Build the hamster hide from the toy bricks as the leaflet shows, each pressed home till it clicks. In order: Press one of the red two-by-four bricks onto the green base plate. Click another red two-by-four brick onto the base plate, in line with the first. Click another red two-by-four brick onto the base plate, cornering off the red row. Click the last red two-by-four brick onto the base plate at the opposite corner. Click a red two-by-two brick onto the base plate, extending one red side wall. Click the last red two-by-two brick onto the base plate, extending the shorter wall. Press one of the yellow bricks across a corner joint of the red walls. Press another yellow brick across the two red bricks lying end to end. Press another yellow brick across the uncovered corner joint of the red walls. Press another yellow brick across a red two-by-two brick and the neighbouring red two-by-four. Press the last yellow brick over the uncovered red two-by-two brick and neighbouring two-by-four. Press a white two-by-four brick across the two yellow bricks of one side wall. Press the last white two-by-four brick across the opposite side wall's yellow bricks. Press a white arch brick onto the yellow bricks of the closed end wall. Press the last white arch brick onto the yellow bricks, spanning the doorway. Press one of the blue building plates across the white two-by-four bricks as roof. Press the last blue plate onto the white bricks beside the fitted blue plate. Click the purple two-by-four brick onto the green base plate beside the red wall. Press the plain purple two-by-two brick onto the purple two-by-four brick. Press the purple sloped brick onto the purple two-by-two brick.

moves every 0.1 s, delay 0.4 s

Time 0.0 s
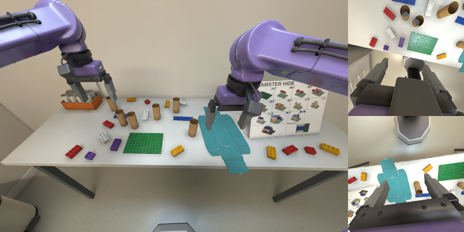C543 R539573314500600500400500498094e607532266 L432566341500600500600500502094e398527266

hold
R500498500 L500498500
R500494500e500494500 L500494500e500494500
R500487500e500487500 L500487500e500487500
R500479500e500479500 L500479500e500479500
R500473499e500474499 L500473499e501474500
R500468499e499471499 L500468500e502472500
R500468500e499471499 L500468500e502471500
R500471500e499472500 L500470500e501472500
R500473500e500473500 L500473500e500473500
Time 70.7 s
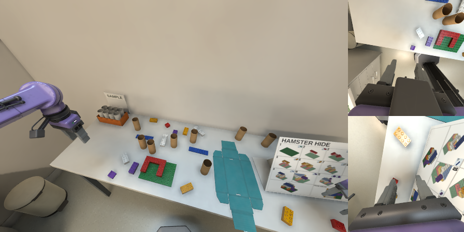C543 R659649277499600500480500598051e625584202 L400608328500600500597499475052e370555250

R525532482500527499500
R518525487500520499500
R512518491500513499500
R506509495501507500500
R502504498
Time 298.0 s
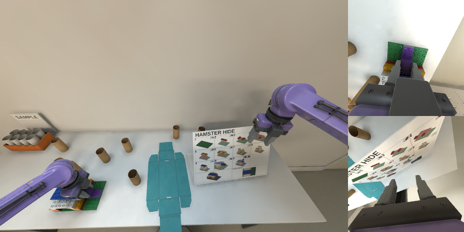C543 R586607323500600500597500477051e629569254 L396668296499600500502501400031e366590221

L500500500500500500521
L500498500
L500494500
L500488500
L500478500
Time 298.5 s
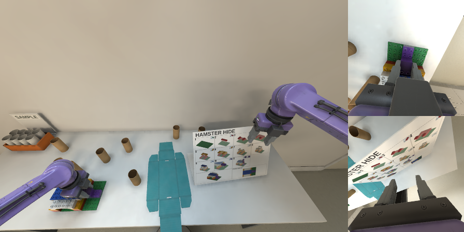C543 R586607323500600500597500477051e630569254 L396668296500600500502500400031e366590221

L499468501
L498458503
L497451504
L497448505
L496447506
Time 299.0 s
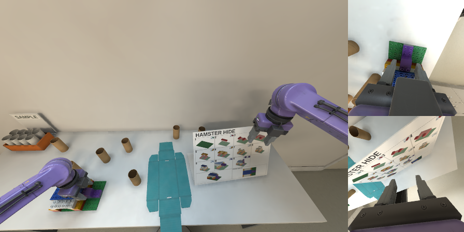C543 R586607323500600500597500477051e630569254 L396663296500600501503501400052e366590219

L496451506
L496456506
L497467504
L498478503
L499489501
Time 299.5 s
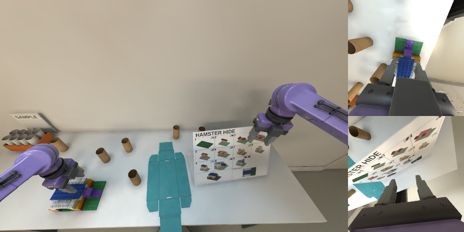C543 R586607323500600500597500477051e630569254 L395642297500600501503501400052e367590218

L500495501
hold
hold
hold
hold
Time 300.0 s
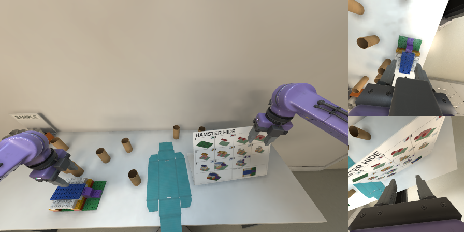C543 R586607323500600500597500477051e630569254 L394631299500600501502501400052e366588220

hold
hold
hold
hold
hold
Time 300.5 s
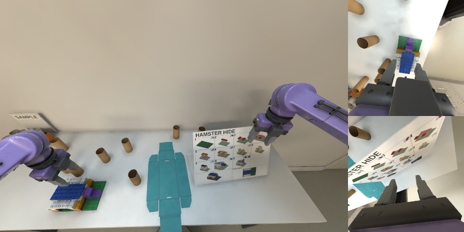C543 R586607323500600500597500477051e630569254 L394630299500600500502500400052e366587221

hold
hold
hold
hold
hold
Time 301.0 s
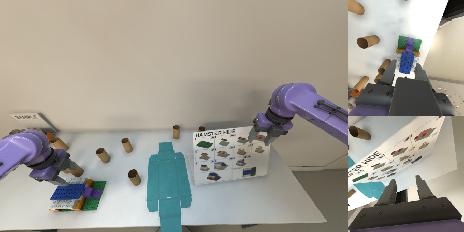C543 R586607323500600500597500477051e630569254 L394630299500600500502500400052e366587221

done
